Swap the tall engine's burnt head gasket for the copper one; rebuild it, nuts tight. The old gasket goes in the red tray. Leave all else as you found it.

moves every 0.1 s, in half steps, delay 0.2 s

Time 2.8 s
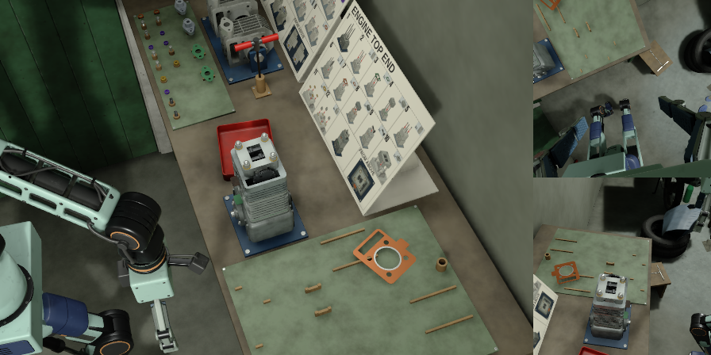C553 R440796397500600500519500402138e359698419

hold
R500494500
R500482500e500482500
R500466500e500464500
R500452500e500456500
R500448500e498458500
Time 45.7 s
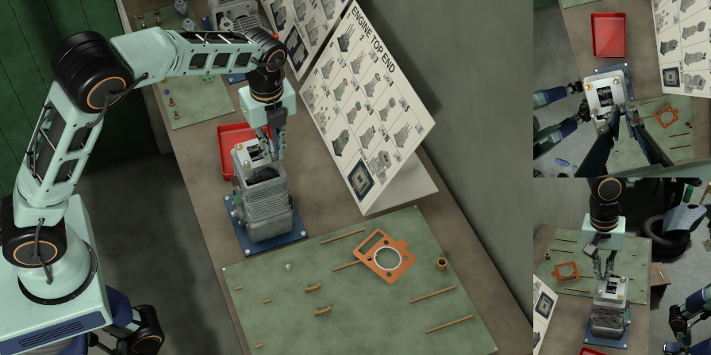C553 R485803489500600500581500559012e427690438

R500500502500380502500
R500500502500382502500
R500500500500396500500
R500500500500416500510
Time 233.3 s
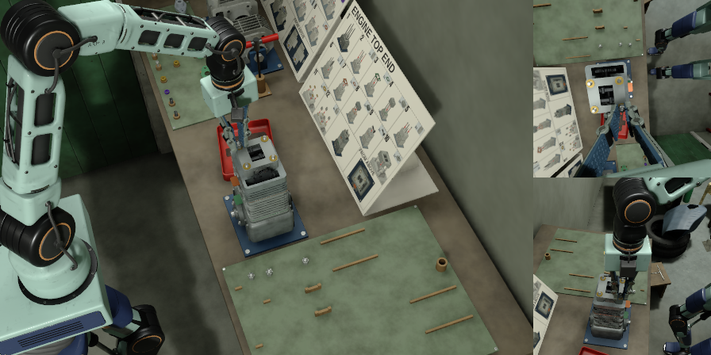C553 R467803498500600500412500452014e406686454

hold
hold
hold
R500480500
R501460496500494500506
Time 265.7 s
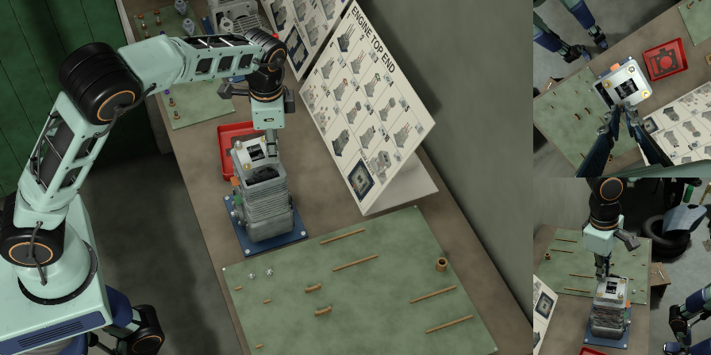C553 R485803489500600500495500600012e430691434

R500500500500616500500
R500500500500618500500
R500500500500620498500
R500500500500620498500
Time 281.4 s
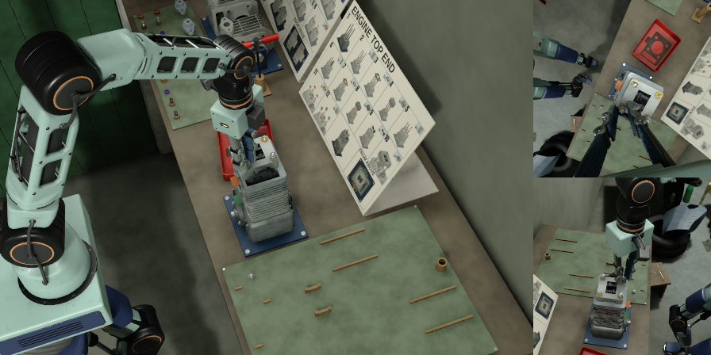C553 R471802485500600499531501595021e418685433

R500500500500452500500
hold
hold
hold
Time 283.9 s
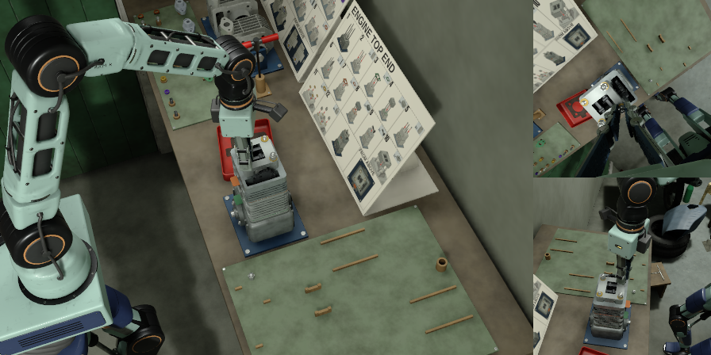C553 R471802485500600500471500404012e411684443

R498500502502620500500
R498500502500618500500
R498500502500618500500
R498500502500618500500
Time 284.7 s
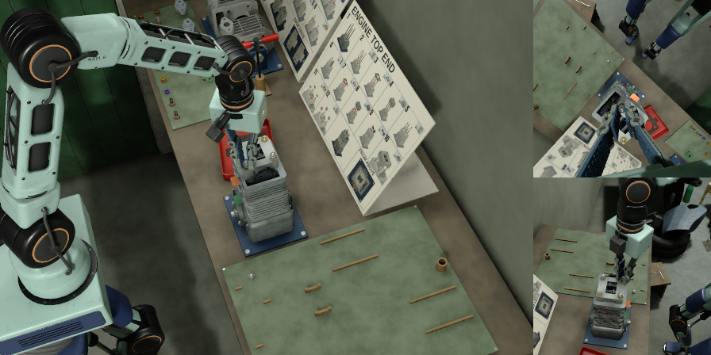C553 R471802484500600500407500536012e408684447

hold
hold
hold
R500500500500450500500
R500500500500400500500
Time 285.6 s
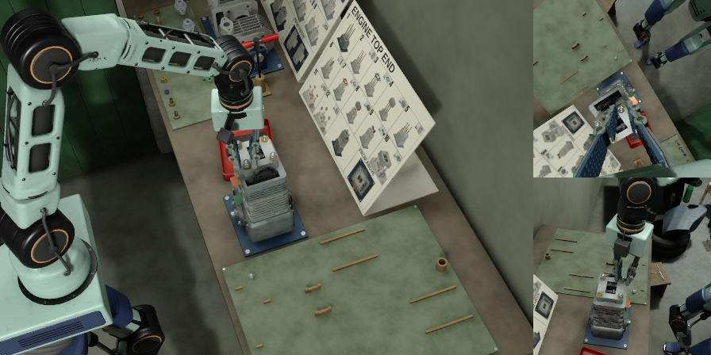C553 R471802485500600500403500476021e409684445

R500500500500382500500
R500500500500380500500
R500500500500380500500
R502500500500380500500
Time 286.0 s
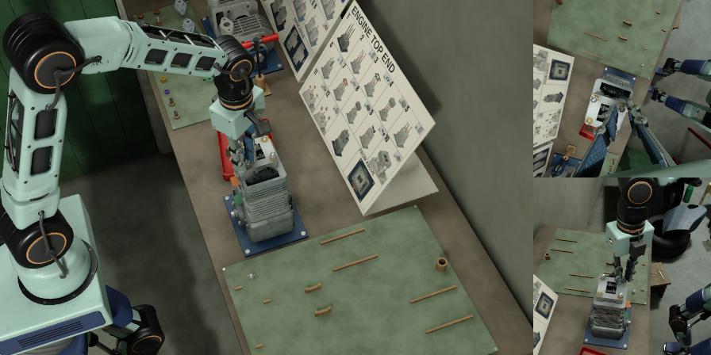C553 R471802485500600500459500409021e410684443

R500500500500380500500
R500500500498380500500
R500500498498380500500
R500500500500382500500
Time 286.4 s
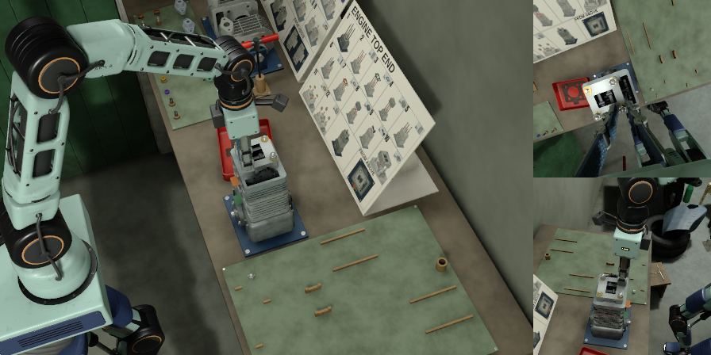C553 R471802485500600500546500411021e412684440

R500500500500380500500
R500500500498378500500
R500500500498378502500
R500500500500382502500e516502483
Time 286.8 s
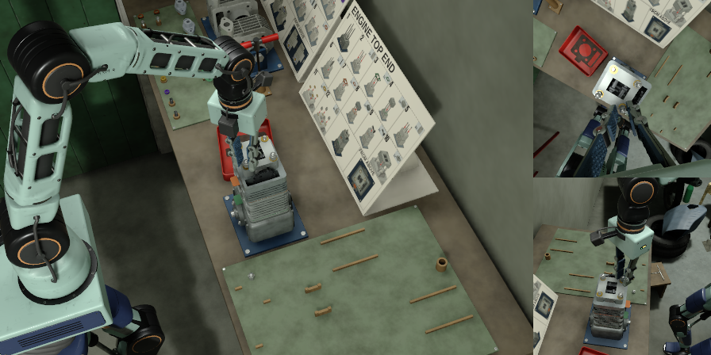C553 R471802485500600500598500481021e414684438

R500500500500382500500
R500500498500378500500
R500500500500380500500
R500502500500382500500
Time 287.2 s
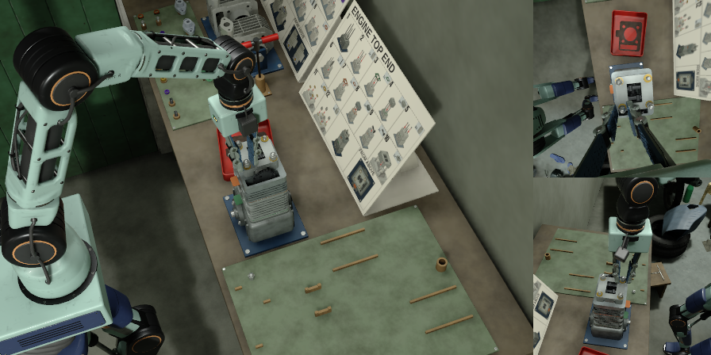C553 R471802485500600500576500564021e416684434

R500502500498396500500
R500500500498420500479
R500500500500452500500
hold
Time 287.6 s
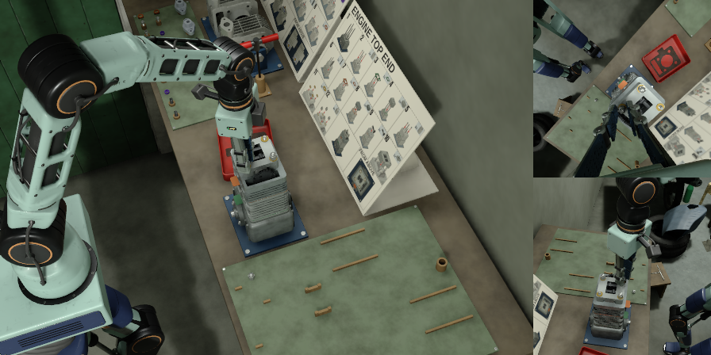C553 R471802485500600500505500600021e419685432

R500500500
hold
hold
hold
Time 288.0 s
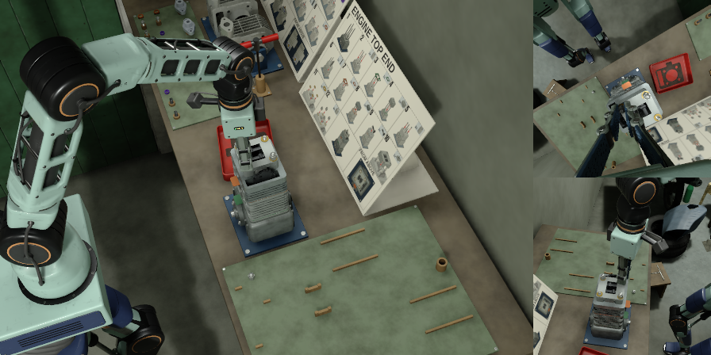C553 R471802485500600500492500600012e419685431

hold
R500500500500550500500
R500500500500600500500
R500500500500618500500
R500500500500620500500
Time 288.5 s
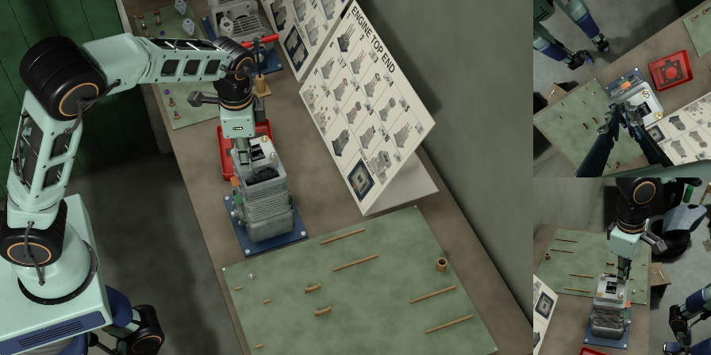C553 R471803485500600500517500599012e418685433

R500500500502622500500
R500500500502620498500
R500500500500620500500
R500500500500620500500
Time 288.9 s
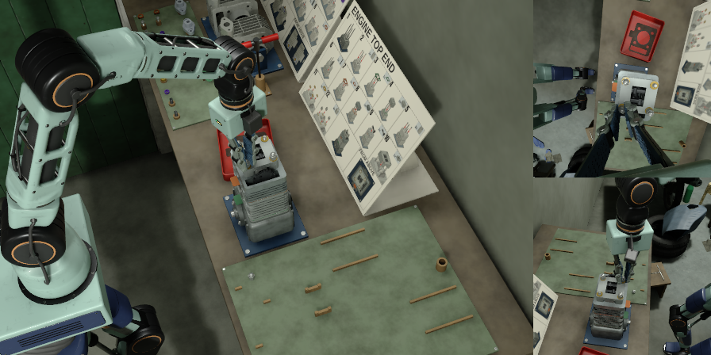C553 R471803485500600500588500548012e415684436

R498500500500620500500
R498500500500618500500
R498500500500620500500
R498500500500620500500
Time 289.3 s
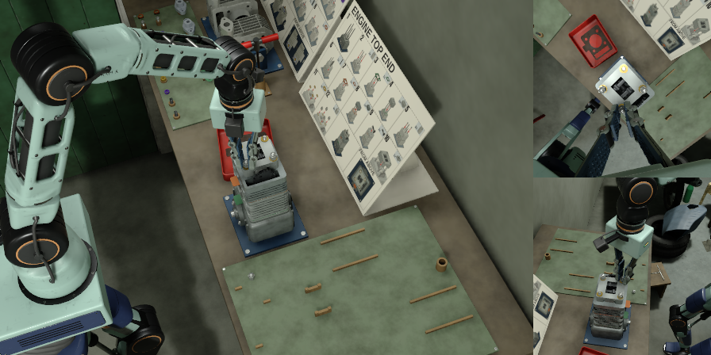C553 R471803485500600500592500461012e414684439

R498500500500622500500
R498500500500618500500
R498500502500620498500
R498500502500620498500
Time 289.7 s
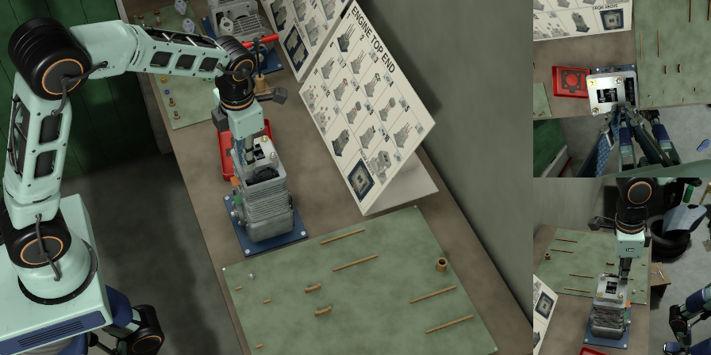C553 R471803485500600500527500404012e412684441

R498500502502622500500
R498500502502618500500
R498500502502620500500
R498500502500622500500
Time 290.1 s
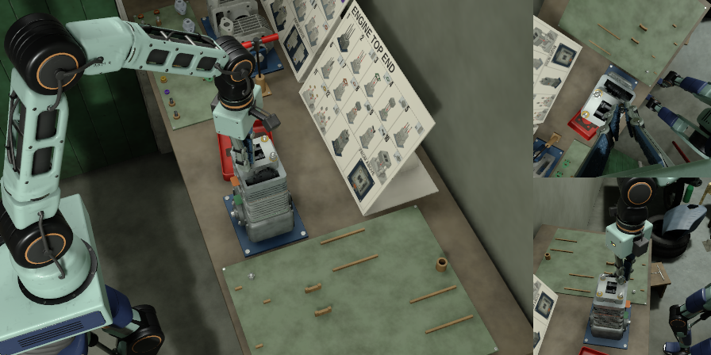C553 R471803484500600500442500419012e410684444

R498500502500620500500
R497500503500618500500
R497500503500602500500
R497500503500580500510
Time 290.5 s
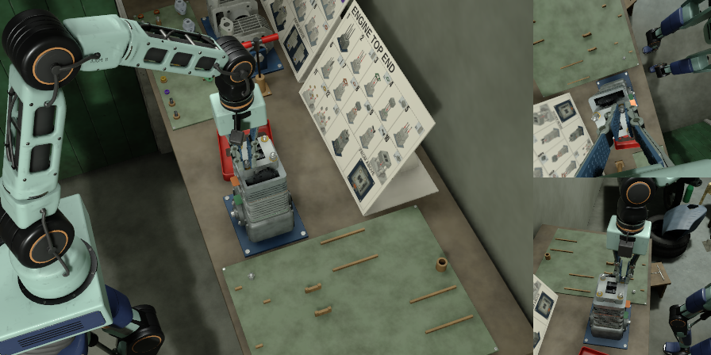C553 R471803484500600500400500495012e408684446

R498500502500546500509
R498500502500516500500
hold
hold
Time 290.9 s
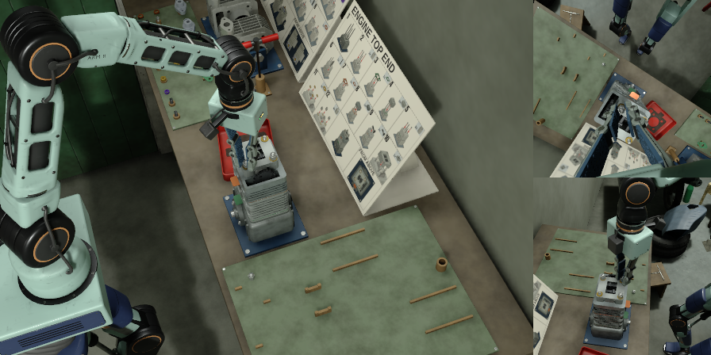C553 R471803485500600499410500543021e408684447

hold
R500500500500450500500
R500500500500400500500
R502500500500382500500
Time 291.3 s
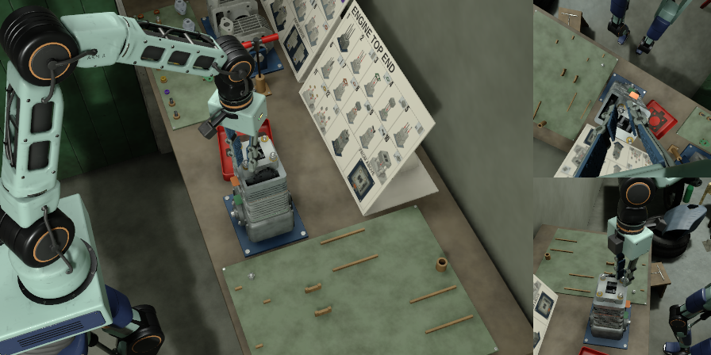C553 R471803485500600500404500530021e408684447

R502500500500380500500
R500498500500382500500
R500498500500378500500
R500500500500380500500
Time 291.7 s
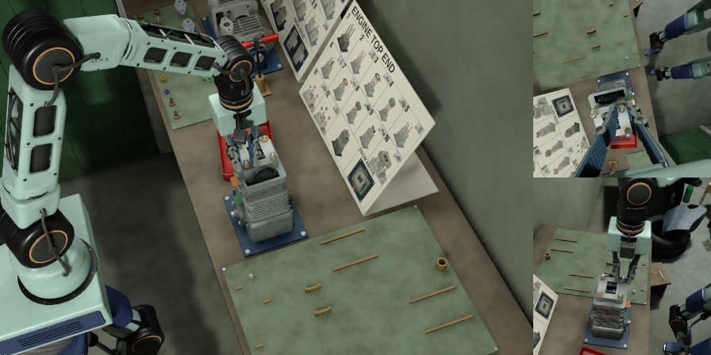C553 R471803485500600500417500445021e409684444

R500502500500382500500
R500500500500380502500
R500500498500378500500
R500500500500378500500
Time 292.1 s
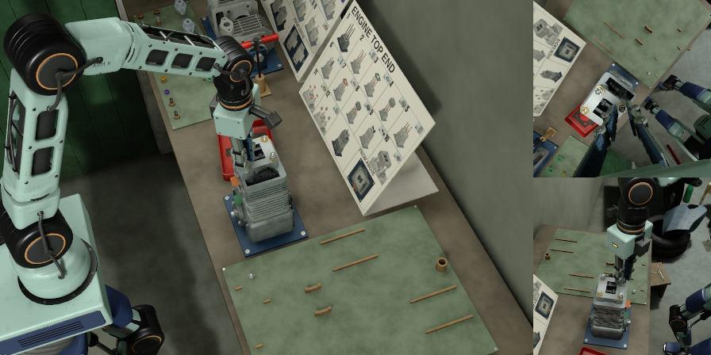C553 R471803485500600500491500400021e411684442

R500500500498380500500
R500500500498378500500
R500500500500380500500
R500500498500382502500
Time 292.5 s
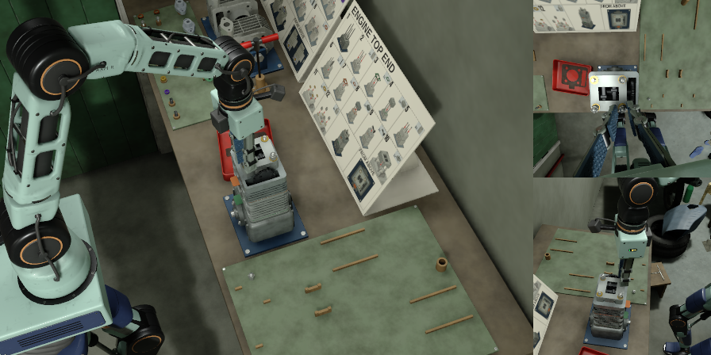C553 R471803485500600500573500432021e413684440

R500500500498380502500
R502500500500378500500
R500500500500378500500
R500500500500380500500
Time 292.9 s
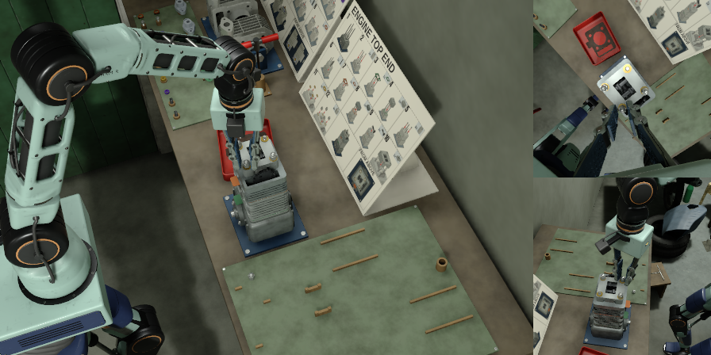C553 R471803485500600500599500514021e415684437

R500502500498382500500e514504481
R500502500498382500500
R500500498500382502500
R500498500500398502500
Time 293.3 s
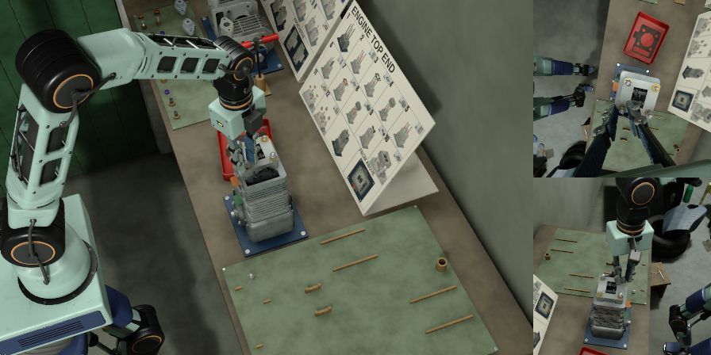C553 R471803485500600500550500587021e418685434

R500500500500418500479
R500500500500454500500
R500500500
hold
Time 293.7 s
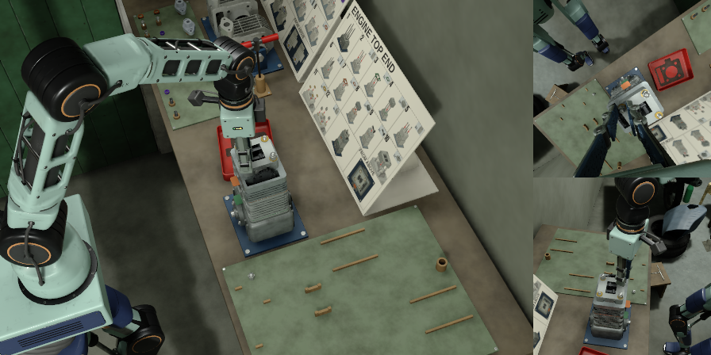C553 R471803485500600500493500600013e420685431

hold
hold
hold
hold
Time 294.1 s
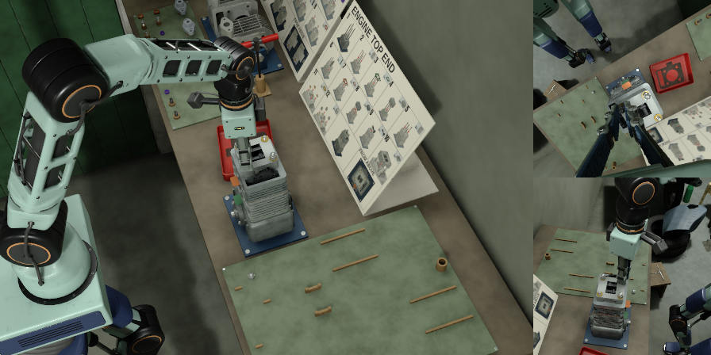C553 R471803485500600500492500600012e420685431

R500500500500550500500
R500500500500600498500
R500500500500620498500
R500500500500620500500
R500500500502620500500
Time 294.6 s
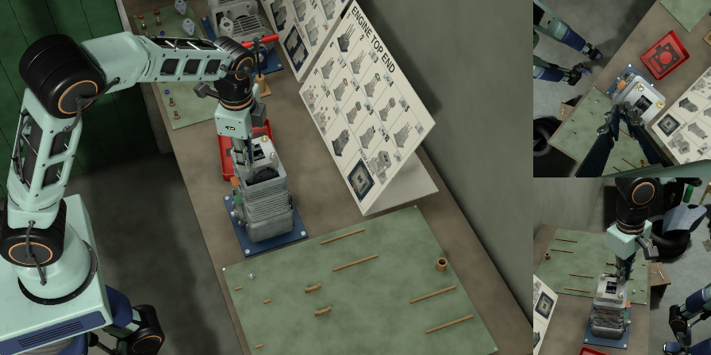C553 R471803485500600500548500588012e418685434

R500500500502618500500
R500500500500620500500
R500500500500620500500
R498500500500622500500
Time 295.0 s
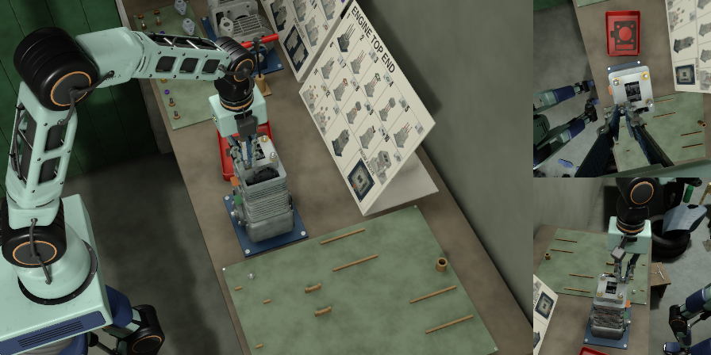C553 R471803485500600500599500517012e415684437

R498500500500620500500
R498500500500620500500
R498500500500620500500
R498500500500618500500
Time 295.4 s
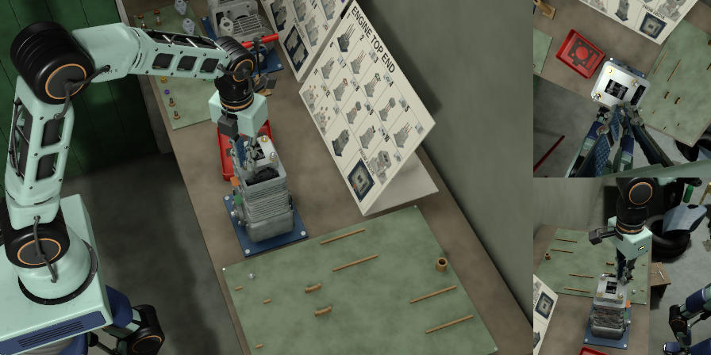C553 R471803485500600500574500432012e413684439

R498500502500620500500
R498500502500622500500
R498500502500620498500
R498500502500618498500
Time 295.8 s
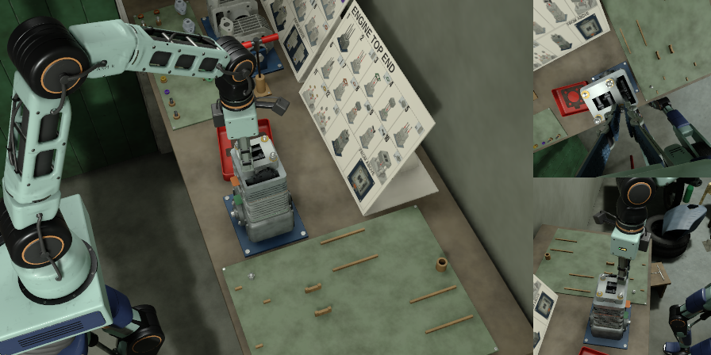C553 R471803485500600500493500400012e412684442

R498500502502620500500
R498500502502618500500
R498500502502620500500
R498500502500618500500
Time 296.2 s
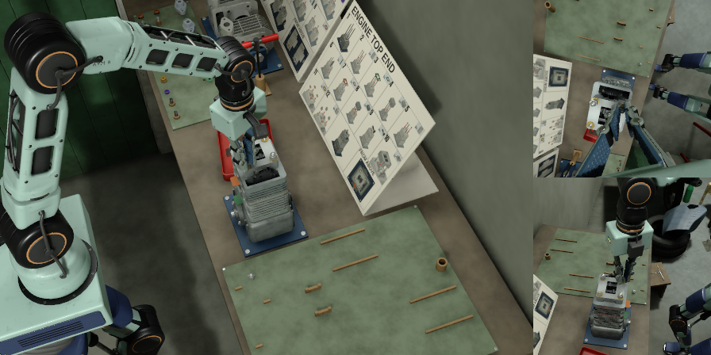C553 R471803484500600500418500443012e410684444

R498500502500618500500
R497500503500602500500
R497500503500582500510
R498500502500548500509
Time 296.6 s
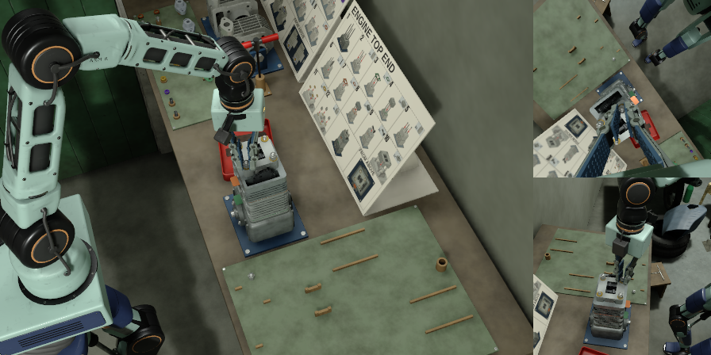C553 R471803484500600500403500523012e408684447

hold
R500500500500502500500
hold
R500500500
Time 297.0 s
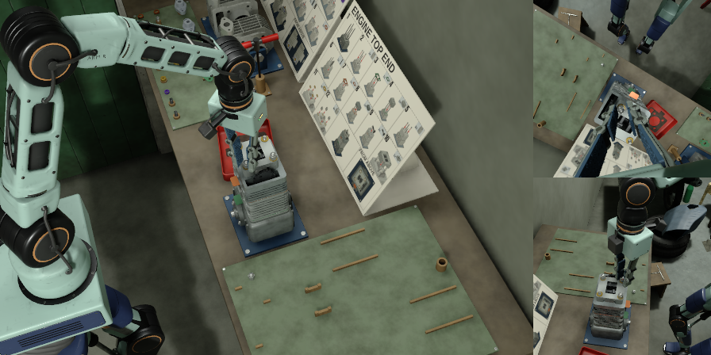C553 R471803485500600500410500543021e408684447

hold
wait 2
R500500500500450500500
R500500500500400500500
R502500500500382500500
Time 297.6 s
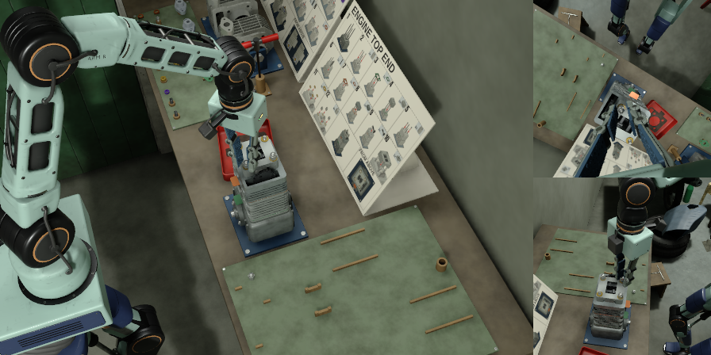C553 R471803485500600500408500539021e408684447

R502500500500380500500
R500500500500380500500
R500500500500380500500
R500500500500382500500
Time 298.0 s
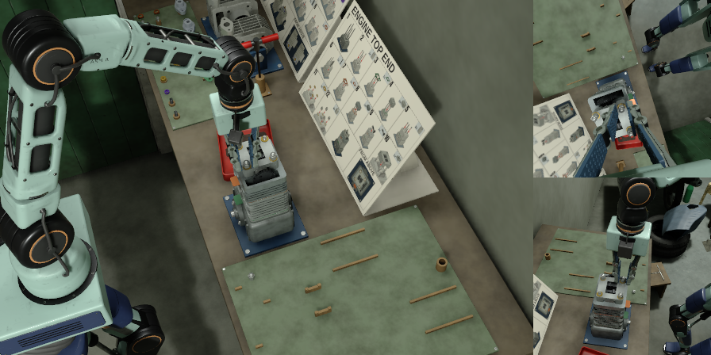C553 R471803485500600500412500453021e410684444

R500500500500382500500
R500500500500378500500
R500500498500378500500
R500500498500380500500
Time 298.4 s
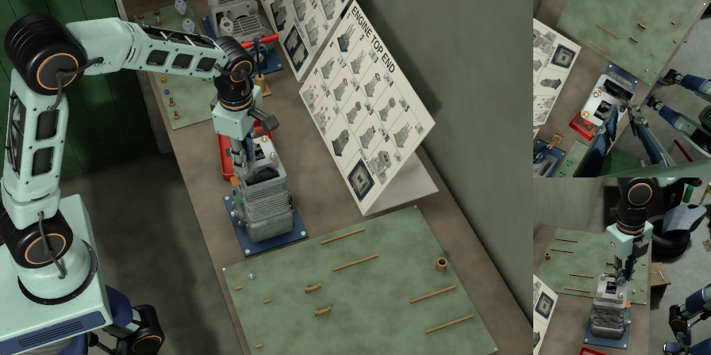C553 R471803485500600500480500402021e411684442

R500500500498380500500
R500500500498380500500
R500500500500382502500
R500500500500380502500
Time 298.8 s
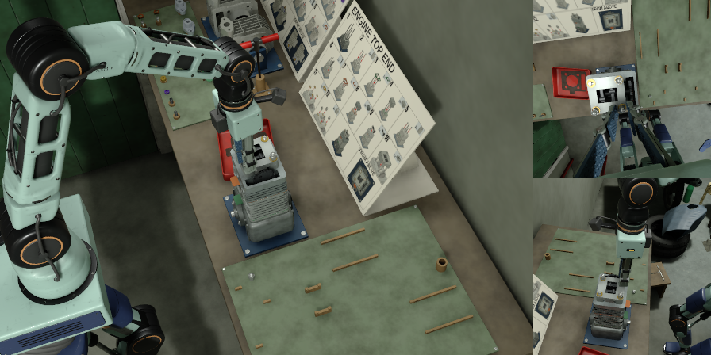C553 R471803485500600500565500424021e413684440

R500500500500378500500
R500500500500380500500
R500500498498380500500
R502500500498380500500
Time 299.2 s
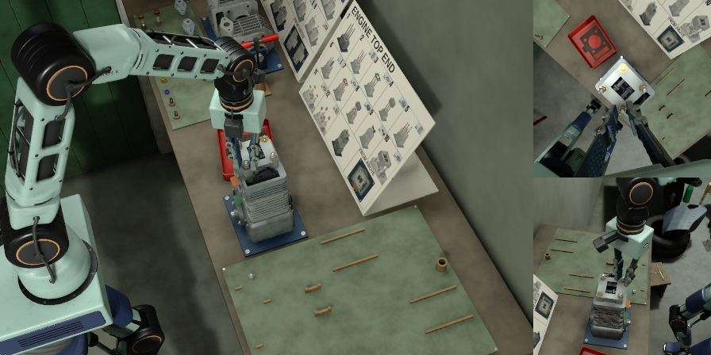C553 R471803485500600500600500503021e415684437

R500500500500382500500
R500500500500378500500
R500500498500384500500
R500500500500398500500
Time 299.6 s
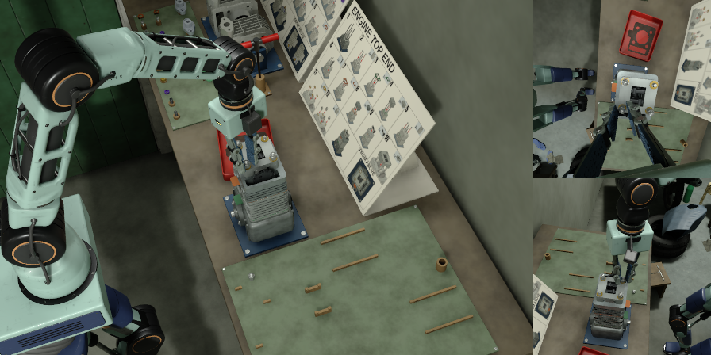C553 R471803485500600500559500580021e417685434

R500500500500420502479e515504485
R500502500498454500500
hold
R500500500500498500500
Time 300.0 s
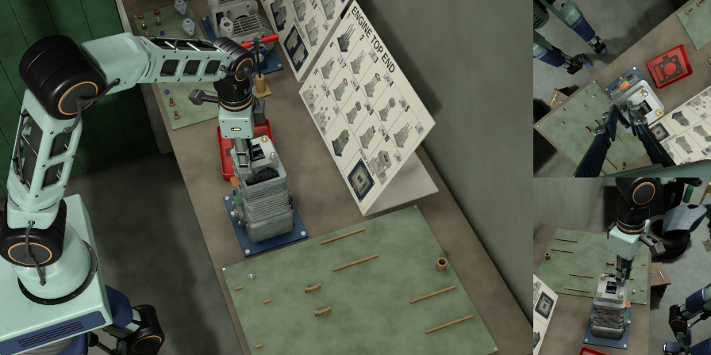C553 R471803485500600500495500600018e420685431

hold
hold
hold
hold
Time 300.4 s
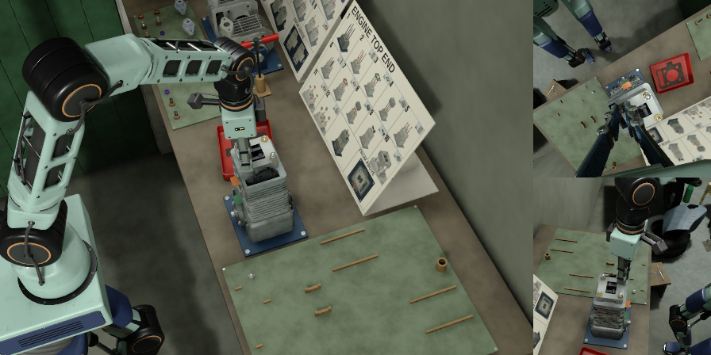C553 R471803485500600500492500600012e420685431

R500500500500550500500
R500500500500598500500
R500500500500618500500
R500500500500618498500
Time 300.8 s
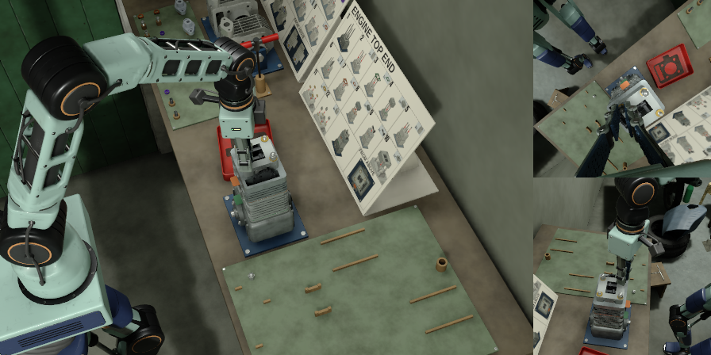C553 R471803485500600500528500596012e419685433

R498500500500620498500
R498500500500620500500
R500500500502618500500
R498500500502618500500
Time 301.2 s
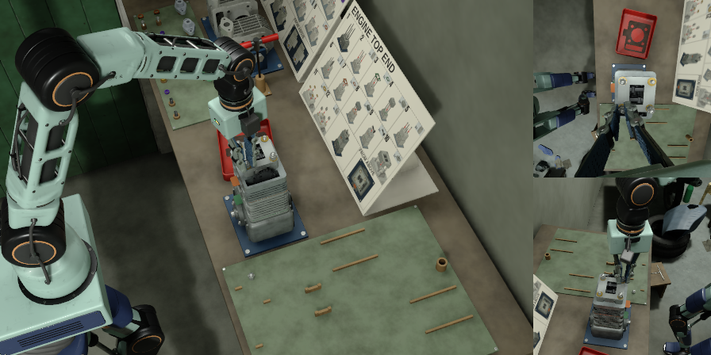C553 R471803485500600500593500538012e416684436

R498500500500620500500
R498500502500622500500
R498500502500618500500
R498500502500618500500
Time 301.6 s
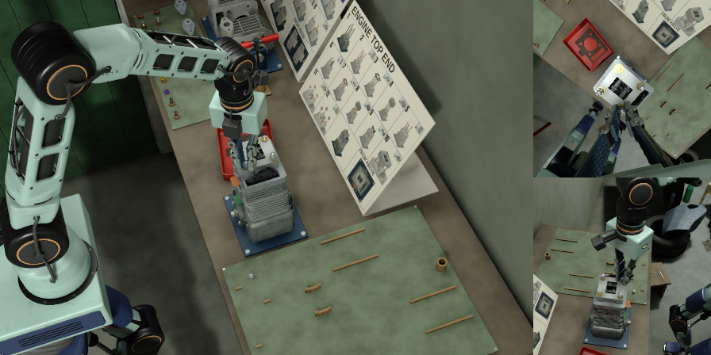C553 R471803485500600500587500451012e414684439

R498500502500622500500
R498500502500620500500
R498500502500620500500
R498500502500618498500
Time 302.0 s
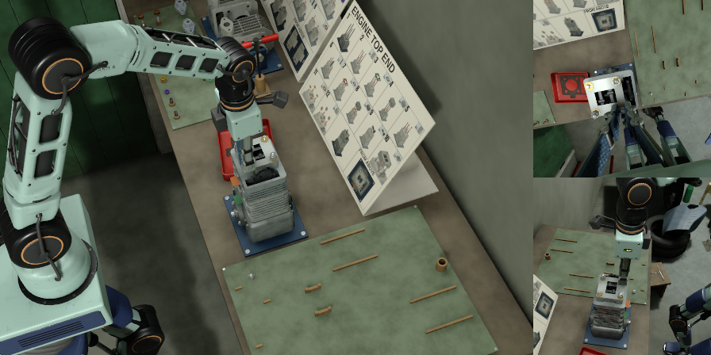C553 R471803485500600500516500401012e412684442

R498500502500618498500
R498500502502614500500
R498500502502592500500
R498498502500564500500
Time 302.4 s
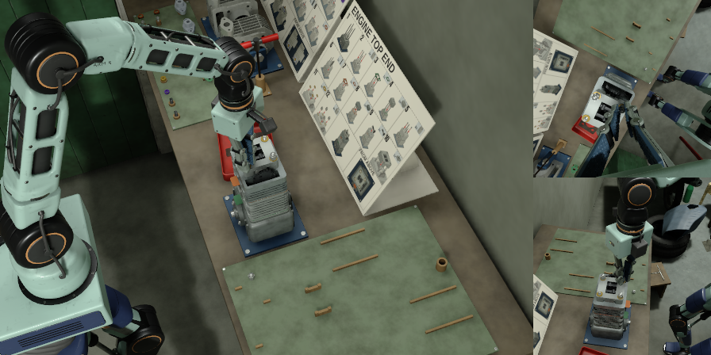C553 R471803484500600500434500425012e410684444

R498498502500534500500
R498498502500514500500
hold
hold
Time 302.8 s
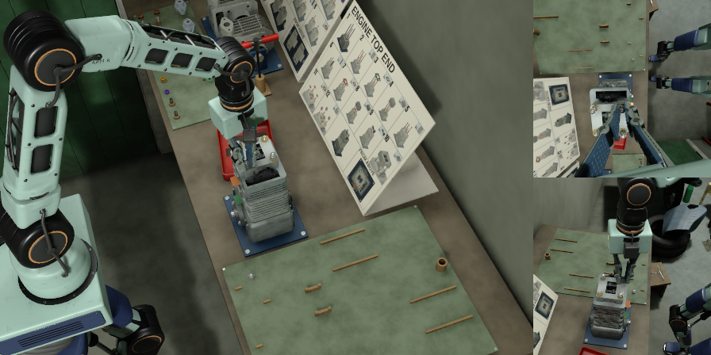C553 R471803485500600500415500447012e410684445

R498498502502516500500
R498498502502528500500
R498498502500522500500
hold
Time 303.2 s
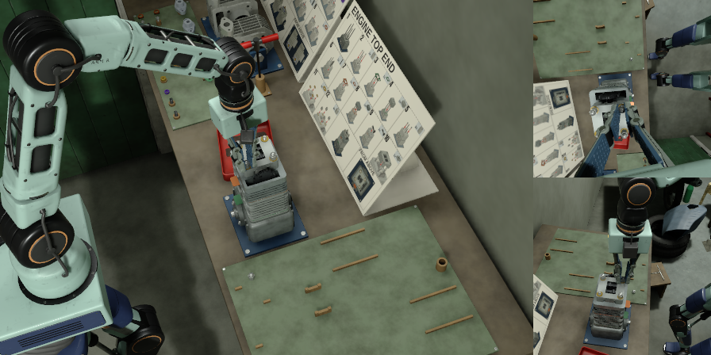C553 R471803485500600500410500457012e409684445

hold
R498498502500502500511
hold
hold
